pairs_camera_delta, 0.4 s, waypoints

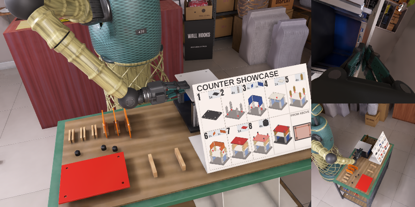R 116 -67 1073, 97 -20 16, -8 -82 -56, 6. Camera 1491, -8 -83 -56

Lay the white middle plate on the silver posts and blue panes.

position x=+1 y=+7 z=+5 rotation rx=+0.1 ry=+0.2 rz=-0.2 grip=-6
